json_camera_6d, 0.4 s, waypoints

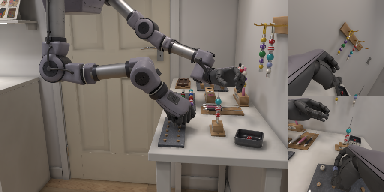R 126 88 928, 14 76 63, 91 15 -38, 3, tips 16 33 108, 22 58 109, 5 44 70, -11 40 62, -27 38 56. L 301 -48 935, -16 43 -89, -92 25 29, 21, tips 15 -29 125, 22 -65 126, 5 -65 125, -12 -65 122, -32 -65 109. Base. Camera 338, -2 -97 -25
{"right": {"position": [0.126, 0.088, 0.928], "rotation": [0.380, -0.633, 0.674, 0.914, 0.146, -0.379], "gripper": 0.003, "thumb": [0.016, 0.033, 0.108], "index": [0.022, 0.058, 0.109], "middle": [0.005, 0.044, 0.070], "ring": [-0.011, 0.040, 0.062], "little": [-0.027, 0.038, 0.056]}, "left": {"position": [0.301, -0.048, 0.935], "rotation": [-0.349, -0.865, -0.361, -0.923, 0.251, 0.292], "gripper": 0.021, "thumb": [0.015, -0.029, 0.125], "index": [0.022, -0.065, 0.126], "middle": [0.005, -0.065, 0.125], "ring": [-0.012, -0.065, 0.122], "little": [-0.032, -0.065, 0.109]}, "base": [0.000, 0.000, 0.000]}

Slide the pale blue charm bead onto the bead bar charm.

{"right": {"position": [0.126, 0.080, 0.926], "rotation": [0.381, -0.633, 0.674, 0.914, 0.146, -0.379], "gripper": 0.000, "thumb": [0.016, 0.035, 0.107], "index": [0.022, 0.056, 0.108], "middle": [0.005, 0.044, 0.069], "ring": [-0.012, 0.041, 0.060], "little": [-0.027, 0.038, 0.056]}, "left": {"position": [0.301, -0.048, 0.935], "rotation": [-0.349, -0.865, -0.361, -0.923, 0.251, 0.292], "gripper": 0.020, "thumb": [0.015, -0.030, 0.124], "index": [0.022, -0.065, 0.125], "middle": [0.005, -0.065, 0.125], "ring": [-0.013, -0.065, 0.122], "little": [-0.032, -0.065, 0.109]}, "base": [0.000, 0.000, 0.000]}
